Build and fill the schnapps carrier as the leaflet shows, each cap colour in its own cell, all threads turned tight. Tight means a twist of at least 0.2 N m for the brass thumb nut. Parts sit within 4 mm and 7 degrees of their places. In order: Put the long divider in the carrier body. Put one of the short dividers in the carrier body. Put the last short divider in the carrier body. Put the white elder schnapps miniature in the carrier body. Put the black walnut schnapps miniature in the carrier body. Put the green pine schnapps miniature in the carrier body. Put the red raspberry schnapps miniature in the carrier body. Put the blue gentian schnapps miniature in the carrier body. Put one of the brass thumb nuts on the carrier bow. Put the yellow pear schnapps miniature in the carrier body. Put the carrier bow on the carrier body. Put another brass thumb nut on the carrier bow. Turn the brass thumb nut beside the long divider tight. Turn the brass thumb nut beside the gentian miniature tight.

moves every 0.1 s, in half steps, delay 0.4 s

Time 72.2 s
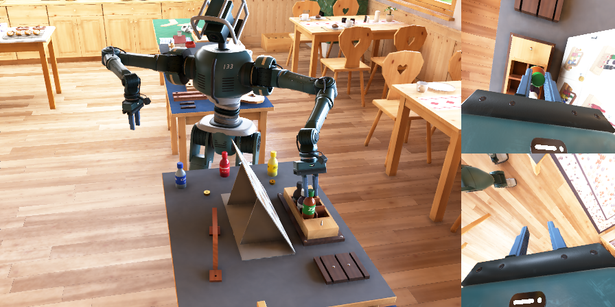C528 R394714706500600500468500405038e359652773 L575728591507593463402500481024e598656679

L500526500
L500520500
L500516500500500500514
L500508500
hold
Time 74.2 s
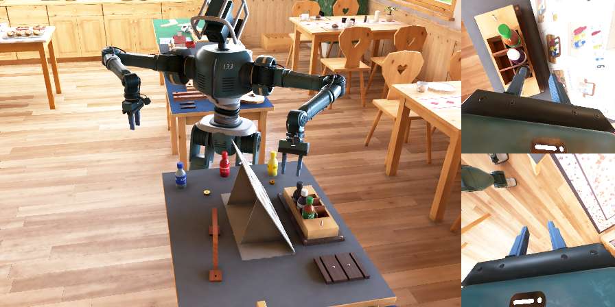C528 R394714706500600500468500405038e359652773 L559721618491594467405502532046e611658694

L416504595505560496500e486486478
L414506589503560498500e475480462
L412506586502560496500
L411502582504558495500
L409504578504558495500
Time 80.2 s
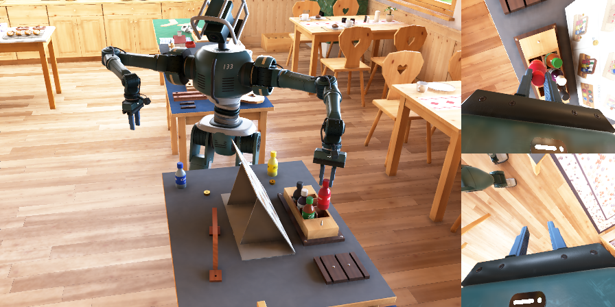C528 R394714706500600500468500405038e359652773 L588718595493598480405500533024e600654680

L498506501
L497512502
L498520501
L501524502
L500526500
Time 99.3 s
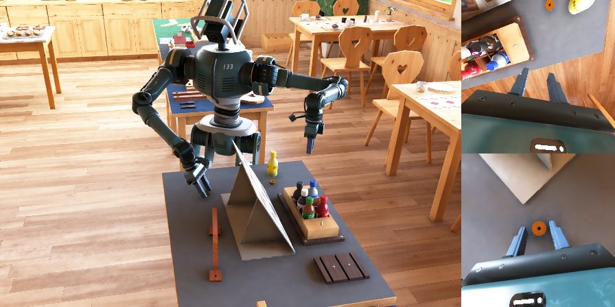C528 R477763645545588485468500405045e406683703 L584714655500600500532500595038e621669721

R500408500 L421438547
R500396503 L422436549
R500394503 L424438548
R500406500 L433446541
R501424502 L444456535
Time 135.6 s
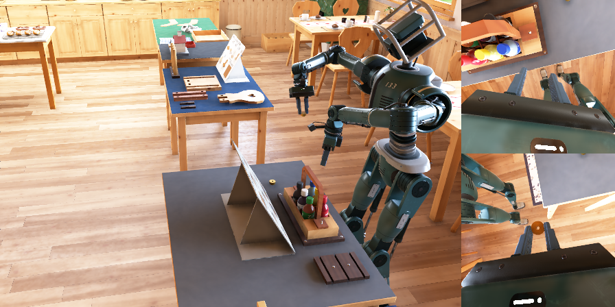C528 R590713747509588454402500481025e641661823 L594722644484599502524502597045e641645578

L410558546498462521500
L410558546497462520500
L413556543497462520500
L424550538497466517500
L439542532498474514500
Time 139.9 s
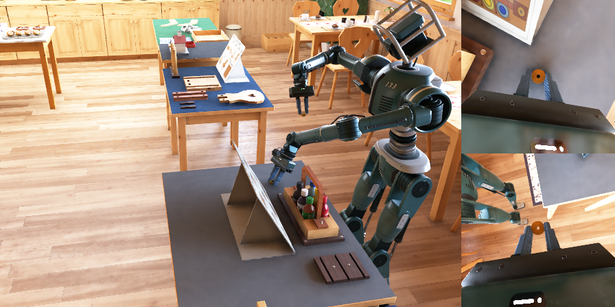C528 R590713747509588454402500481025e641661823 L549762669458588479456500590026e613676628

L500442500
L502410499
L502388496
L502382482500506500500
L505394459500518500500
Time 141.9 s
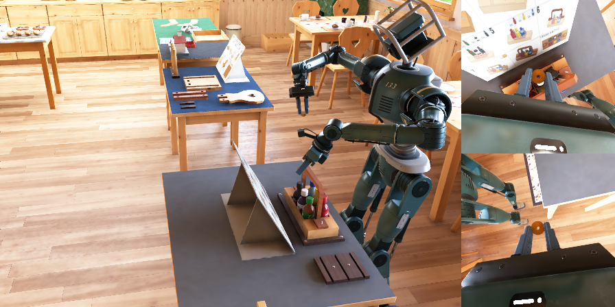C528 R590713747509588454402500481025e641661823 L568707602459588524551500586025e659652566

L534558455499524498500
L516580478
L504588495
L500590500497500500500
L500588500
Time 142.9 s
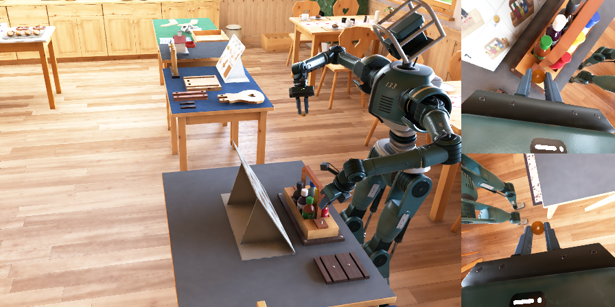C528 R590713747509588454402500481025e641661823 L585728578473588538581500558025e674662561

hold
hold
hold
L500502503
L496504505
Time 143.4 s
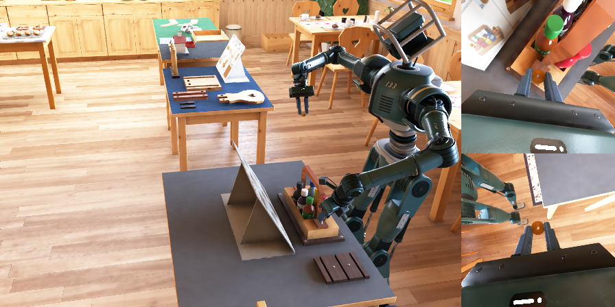C528 R590713747509588454402500481025e641661823 L585742578472588538581500558025e670665562

L496506505
L498506501
L500506500
L500506500
L500506500
L502506499
L502506499
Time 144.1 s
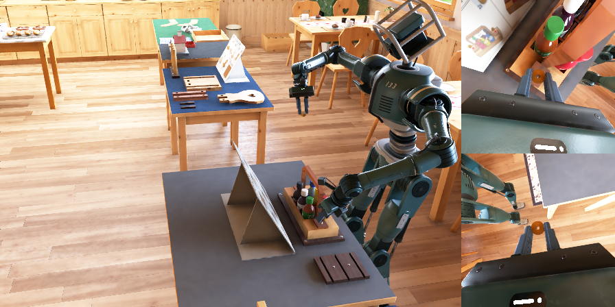C528 R590713747509588454402500481025e641661823 L585743579473588538581500558025e670666562

L500508500
L500508500
L500506500
L500506500
L500510500
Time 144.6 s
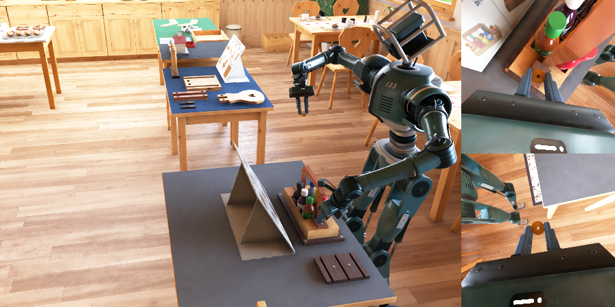C528 R590713747509588454402500481025e641661823 L585745579472588538581500558025e669666562

L500512500
L502514499
L500502500
hold
hold
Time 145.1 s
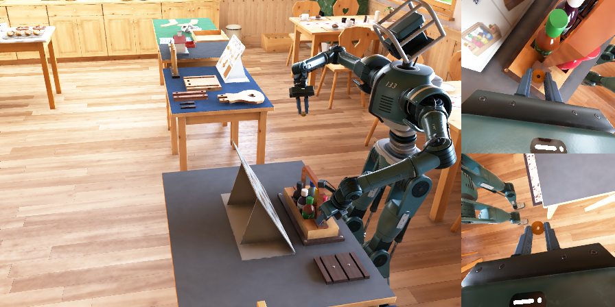C528 R590713748509588454402500481025e641661823 L585746579472588539581500558025e669667562

hold
hold
hold
R495506476500498500500
R492512449
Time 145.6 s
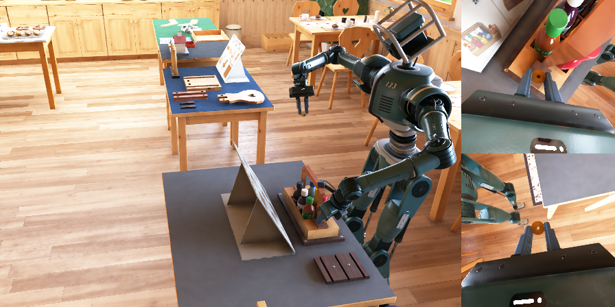C528 R590713747509588454402500481025e641661823 L585746579472588539582500558025e669667562

R487518418500496500500
R484524396500492500500
R483528384500492500500
R480528381500494500500e400496424
R480526381498494501500e406500415
R480526381498492501500e416506408
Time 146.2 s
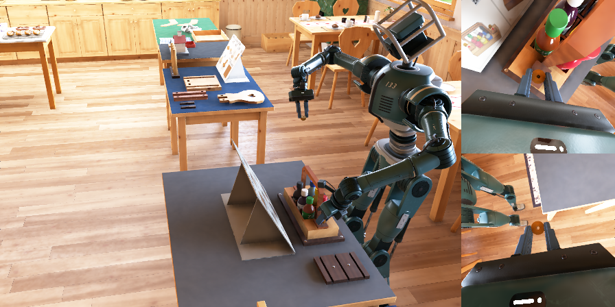C528 R589716737510588454402500479025e631660819 L585746579472588539582500558025e669667562

R482528380498492501500e422508396
R479528379501494502500
R479526379501494502500
R479526379498492501500
R479528379498492501500
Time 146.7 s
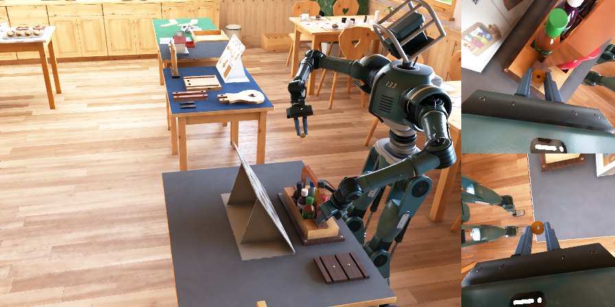C528 R584724704514588455404501471025e605661797 L585746579472588539582500558025e669667562

R479528379498494501500
R479526379498494501500
R479526382498494501500
R481524392500494503500
R483522409500494503500
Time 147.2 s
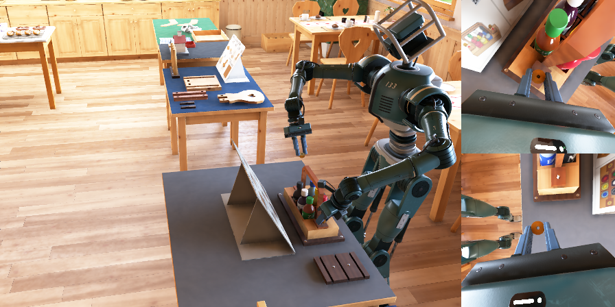C528 R579732671518588456407501464025e590666765 L585746579473588539582500558025e669667562

R487524441
R492526471
R494516492
R497506500
hold
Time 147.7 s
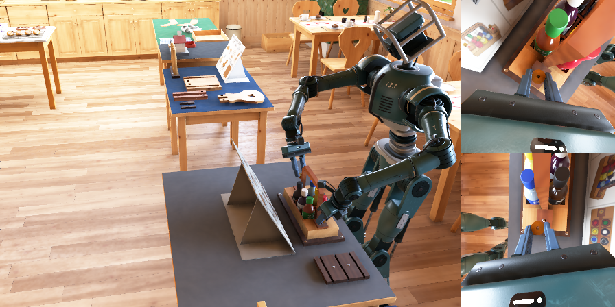C528 R574739641520588458409501458025e592674732 L585746579472588539582500558025e669667562

hold
hold
R500504503
R499508506502500499500
R500510507
R501508504
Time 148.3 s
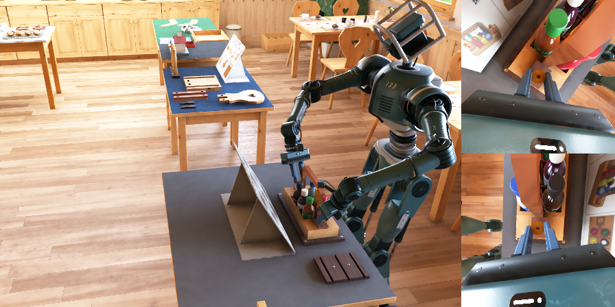C528 R573742637520588457409500458025e594677727 L585746579473588539582500558025e669667562

R500506503
R500506500
R500508500
R500508500502500499500
R500506500
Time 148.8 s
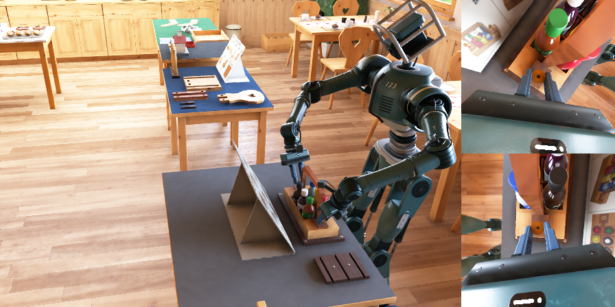C528 R573744638520588458409501458025e594678727 L585746579472588539582500558025e669667562

R500508500
R500508500
R500508500
R500510500
R500500500 L500500500500500500500
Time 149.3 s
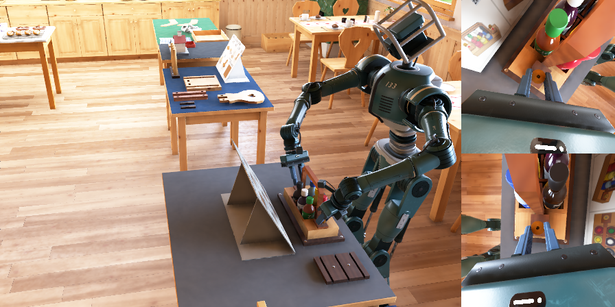C528 R573746638521588458409501458025e594679726 L585746579472588539582500558025e669667562

hold
hold
hold
hold
hold
R500500500500502500500 L500500500500502500500
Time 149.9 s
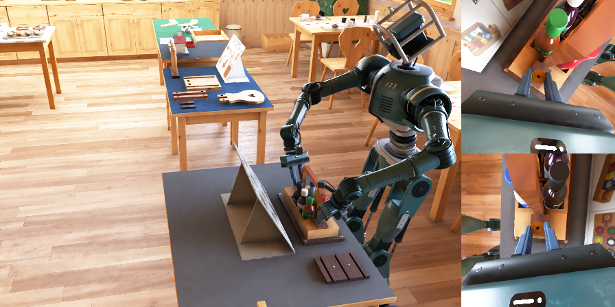C528 R573746638521588458409501458025e594679726 L585746579473588539582500558025e669667562

R500502500500516500500 L500500500500516500500
R501502502500530500500 L500502500500530500500
R501502502499534498500 L498502501500534500500
R501502502500536497500 L498502501500536500500
R501504502502536499500 L497502500500536500500
R501504502502534499510 L497502500500534500510
R501504502500520497500 L497502500500520500500
hold
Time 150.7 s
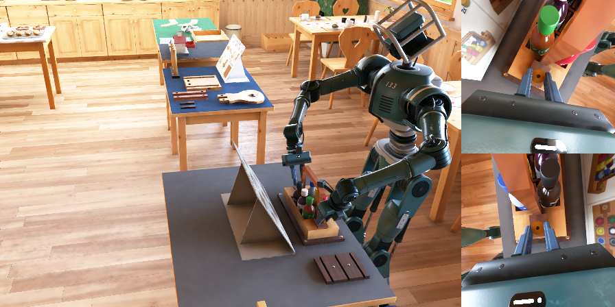C528 R573746638513588455403501475025e593677731 L585746579480588543591500542024e665668564

hold
R500500503 L503500498
R492498523501500502500 L512500479498500501500
R484498539 L521498468
R488496511 L513496493500500500500
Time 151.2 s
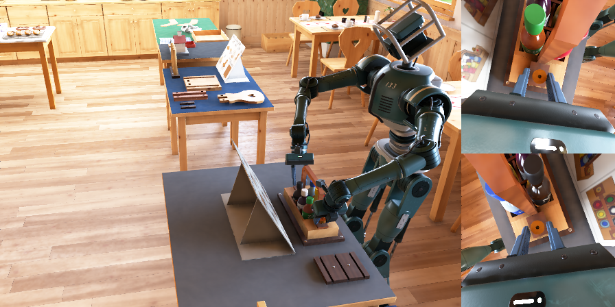C528 R573747638503588453400502498035e592674733 L585746579491588547598500520034e659670566

R497498472 L498498528
R502500452 L491500549
R499498451 L490502547
R512500472 L481502528
R523502494500502500500 L474502504
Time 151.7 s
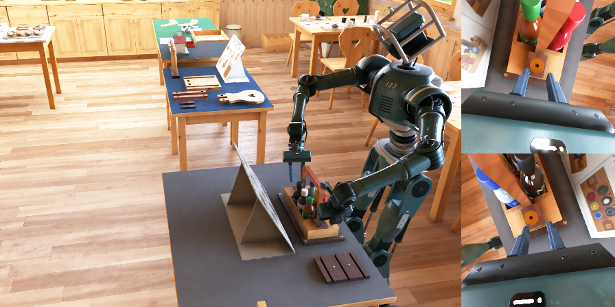C528 R571746643502588453400501498035e591673737 L587746575490588546598500520035e662669565

R520502520 L484500477
R507500540 L498498460
R502500548 L504498450e498496501
R501500546 L506498454
R487500529 L514498472
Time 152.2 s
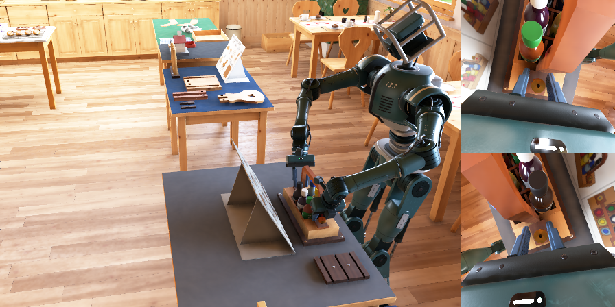C528 R574746634502588453400501498035e593674729 L583746583491588546598500520036e658670566

R474502504 L524498495
R482502478 L515500521
R495500459 L500500537
R500498453 L492500550
R499498454 L491502549
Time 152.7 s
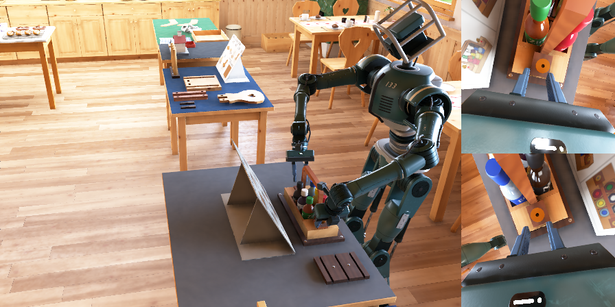C528 R574746645502588453400501498035e590672739 L585746574491588547598500520034e658670566

R510500473 L481502528
R524500495 L472502503
R520500520 L484500477
R507502540 L499500458
R504502546 L504500448
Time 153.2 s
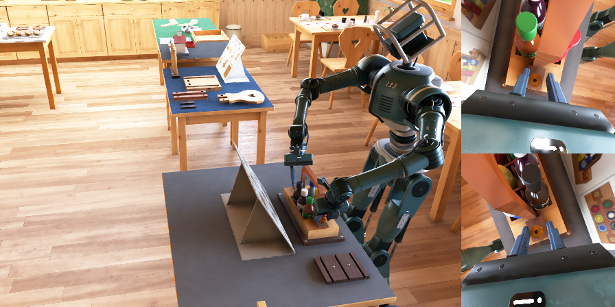C528 R572746636503589454400502497035e593675729 L586746582490588546598501520035e661669565

R501502546 L506500451
R486502528 L516500471
R472500506 L524500495
R482500478 L515500521
R495500459 L501500539
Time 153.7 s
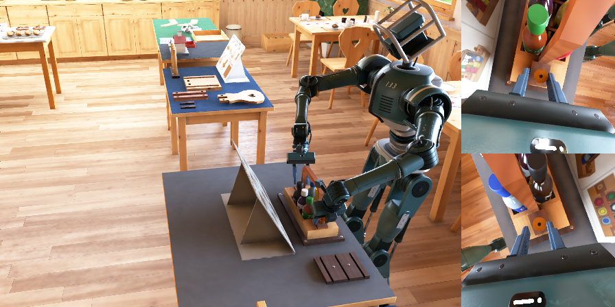C528 R575746641502588453400501498035e591673736 L584746577491588547598499520036e657671567

R500500453 L494500549e497494500
R497498455e512500455 L491502546e490492503
R512500472e507494475 L481502528
R523500494e498490501 L472500503
R520502520 L484500477
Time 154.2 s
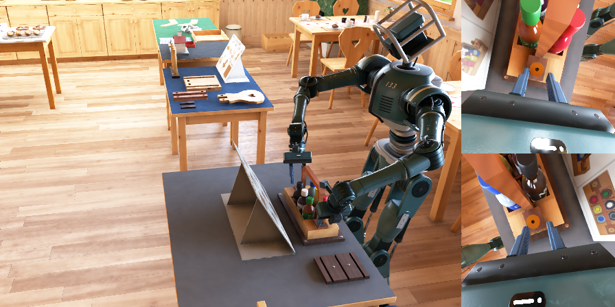C528 R572747640503589454400502498036e591675734 L587746578490588546598501520035e661670565

R507500540 L499500458
R504500549 L506500446
R501500546 L506500451
R487502527 L516500471
R472500506 L525500497
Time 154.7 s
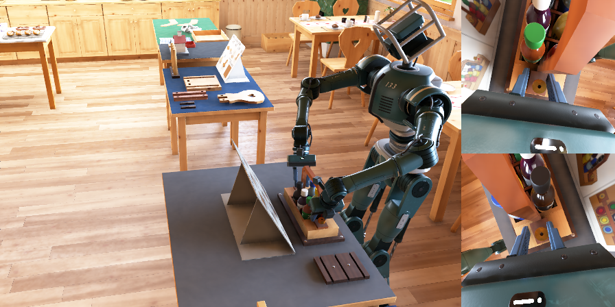C528 R575746636502588453400501498036e592673730 L583746583491588547598499519036e657669567

R480500480 L516500523
R494500465 L500500534
R500500473 L497500530
hold
hold
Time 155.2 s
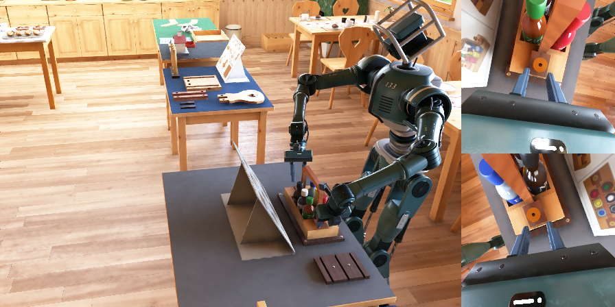C528 R573747644502588453400501498035e590673738 L586746574491588547598500520034e660670566

hold
R495500479 L498502521
R499500461 L493502537
R510500470 L480502527
R524500495 L471502501
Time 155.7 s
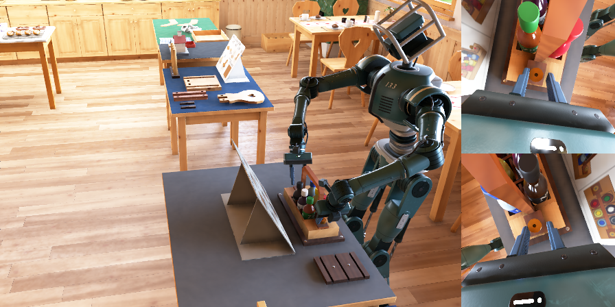C528 R572747639503589454400502497035e592674733 L587746579490588546598501520035e661669565

R520500520 L485500479
R507500540 L499498458
R502502548 L504498448
R501502546 L506498454
R486500528 L514498472
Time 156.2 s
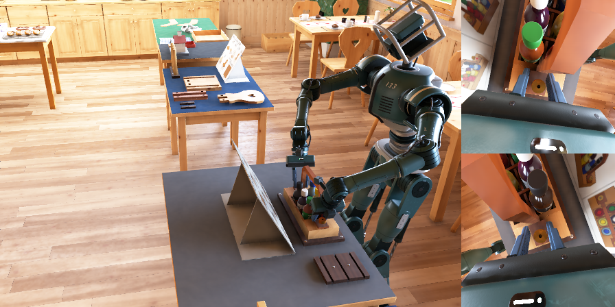C528 R574747634502589454400501498035e593674728 L583746583491588547598500520036e658670567

R471500504 L525500497
R480500480 L517502520e516488491
R496500461 L500500537
R500498453 L492500550
R499498454 L491500549
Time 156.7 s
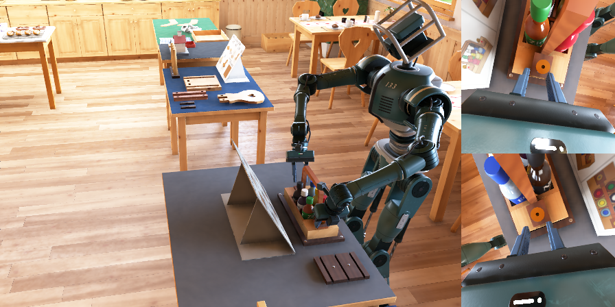C528 R574747644502588453400501498035e590672739 L585746574491588547598500520034e659671566

R510500470 L483500527
R523500494 L474500502
R520500520 L484500477
R507500540 L499500461
R502502548 L504500448
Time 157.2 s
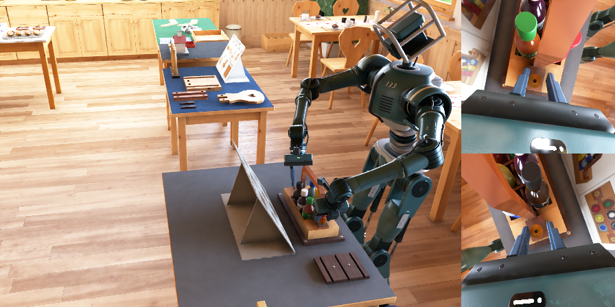C528 R572747635503589454400502498035e593675729 L586746583490588546598500520035e661669565

R500502544 L506500451
R486500528 L516498471
R472500506 L525500497
R480500480 L515500521
R496500461 L500500537
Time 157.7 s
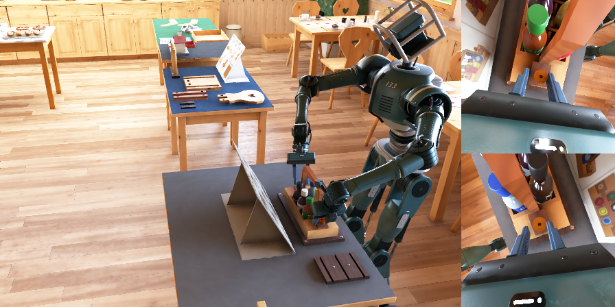C528 R575747641502588453400501498035e591673735 L584747577491588547598499519036e657670567

R502498452 L492500550
R499496451 L490502547
R512500472 L483502527
R523500494 L474500502
R518500519e492482526 L484498477
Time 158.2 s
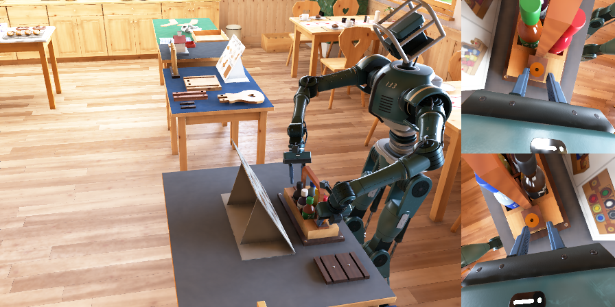C528 R572747641503589454400502497036e591674734 L587746578490588546598501520035e661670565

R507500540 L499498461
R504500549 L505498449e496498501
R501502546 L506498451
R487502527 L516498474
R471500504 L525500497
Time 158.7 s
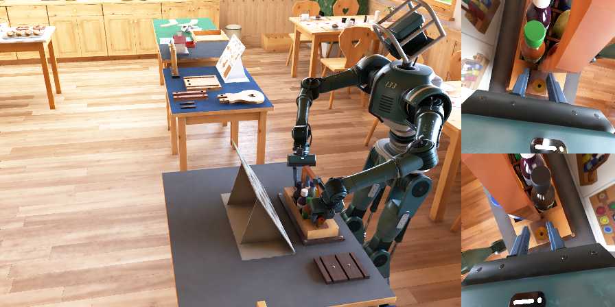C528 R575747635502588453400501498035e592673730 L583747583491588547598500519036e657670567

R480500480 L517502520
R495500462 L500500537
R500500453 L492500550
R498496452 L491500549
R512498472 L483502527
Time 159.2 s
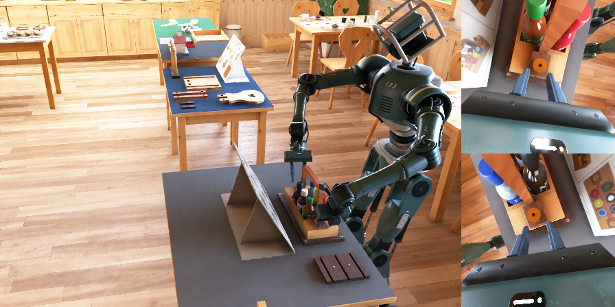C528 R572747644502588453400501498035e590672738 L587746574491588547598500520034e660670566

R523500494 L472502503
R520502520 L484500477
R507500540 L498498460
R504500549 L506500446
R501500546 L506498451
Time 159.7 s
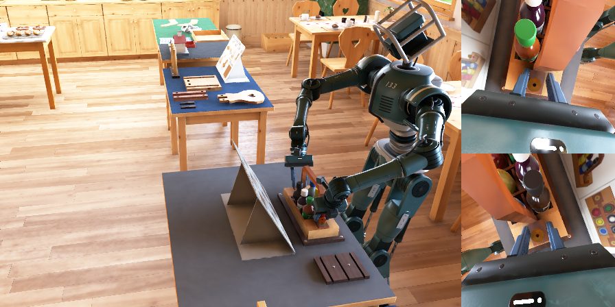C528 R572747634502589454400502498035e593674728 L585746584490588546598500520034e660669566

R487502527 L516498471
R472500506 L525500497
R480500480 L516502523
R493500463 L501500536
R500500473 L498500528
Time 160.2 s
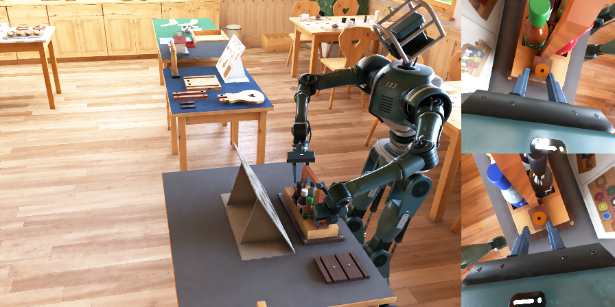C528 R575746642502588453400501498035e590672738 L584747576491588547598500520036e658671567

L501502512
hold
hold
R493502480 L496502522e494492502
R497502462 L491502539
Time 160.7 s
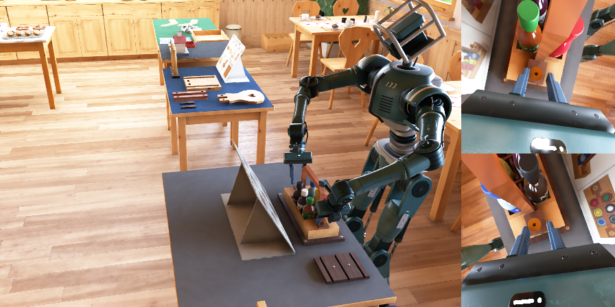C528 R572746639503589454400502497036e591674733 L587746579490588546598501520035e662670565

R510504473 L481502528
R521504495 L473502500
R518500519 L484500477
R508498539 L499498461
R502500548e488484548 L505498449
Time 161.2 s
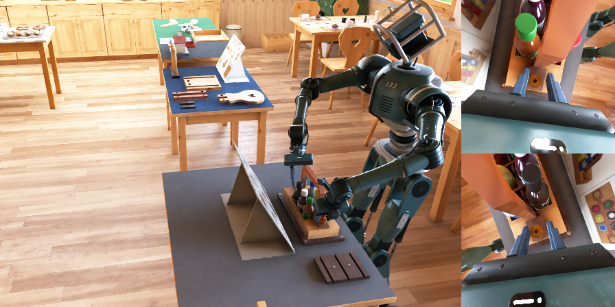C528 R572746635503589454400502497035e593675729 L586746583490588546598500520035e660669565

R501500546e490486544 L506496451
R487500527e496498522 L516498471
R472500506e500506497 L524500495
R479502481 L515502521
R493500460 L501500539
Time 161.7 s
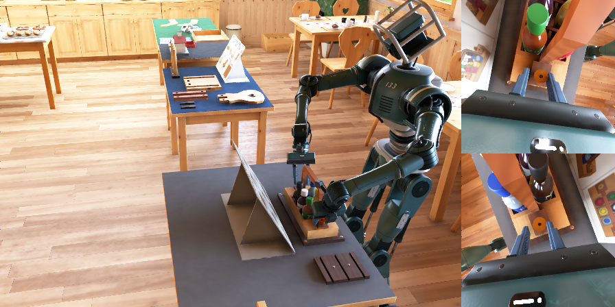C528 R575747641502588453400501498035e591672735 L584747577491588547598499520036e657671567

R502498452 L494500549
R499498454 L490500547
R512500472 L481500528
R523500494 L474500504
R520500520 L484500477
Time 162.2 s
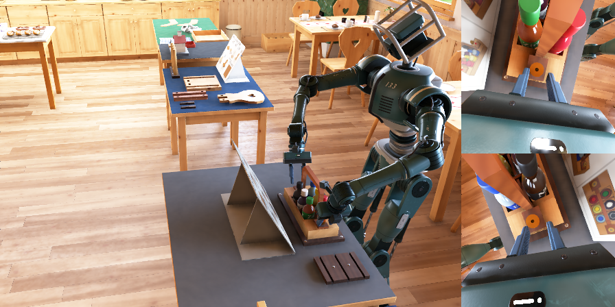C528 R572747640503589454400502497036e591673733 L587746578490588546598501520035e661670565

R508500541 L501500460
R504502549 L506500446
R500502544 L507498448
R486502528 L517498468
R472500506 L524498492
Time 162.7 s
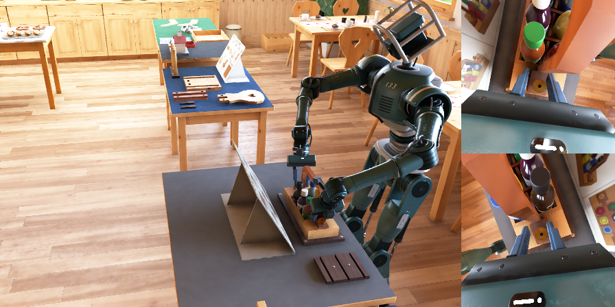C528 R575746636502588453400501498035e592673730 L583746583491588547598499519036e657670567

R480500480 L515500521e516486491
R497500462 L499500536
R509500469 L488500531
R512504482498496501500 L484502519502498499500
R510502493498472501500 L488500504500474500500
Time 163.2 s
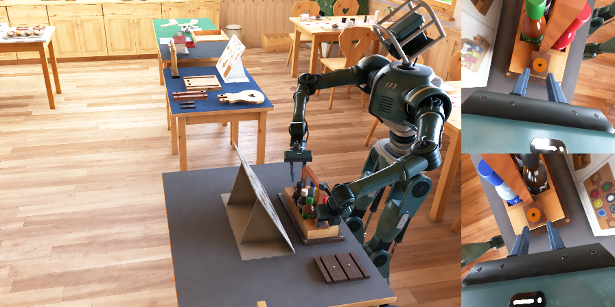C528 R573747644502588453400501498035e590672738 L586746574491588547598500520034e661671565

R505498496500448500500 L496500501500448500500
R502498499500438500500 L502500499501436502500
R502498499498438501500 L500500500501440502500
R500500500498462501500 L500500500500462500500
hold
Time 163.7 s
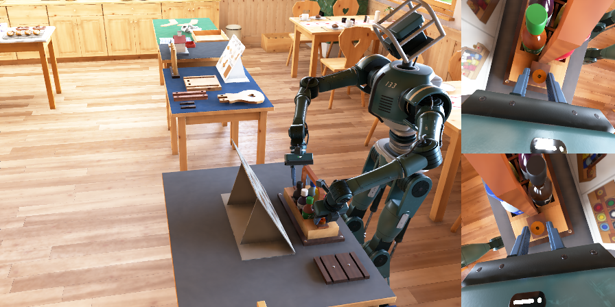C528 R573747638507588454401501489035e592675732 L584746580487588545596500528034e661669565

R500500500500498500500
hold
L500500500
L500500500500500500466
hold
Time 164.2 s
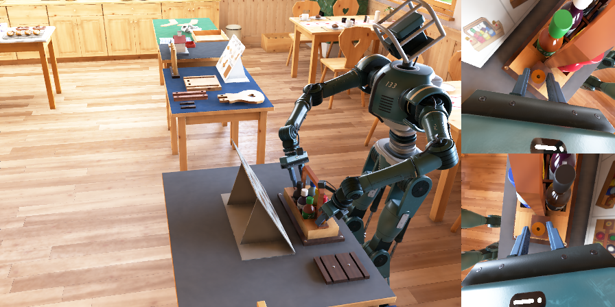C528 R574747638525588460413502451035e595679724 L585746579469588536577500564034e670667562

R498500501
hold
L499500498500502500500
L499500498500512500500
L499500498500524500500
